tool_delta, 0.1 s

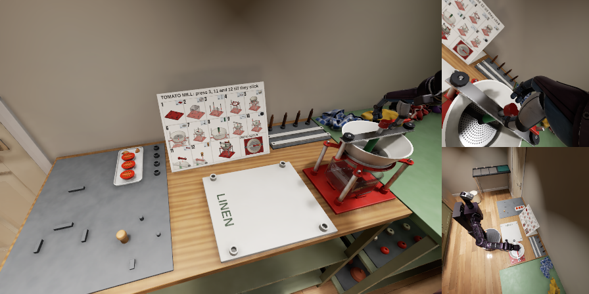R 459 314 472, 7 100 6, -20 -4 98, 35, tips 13 15 104, 20 63 105, 5 63 105, -9 34 52, -18 33 48. Base. Head -14 41. Camera 596, 0 66 75, 100 0 0

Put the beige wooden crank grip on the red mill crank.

R501501478500500500501t500499500i500502500m500502500r500500502l500500502
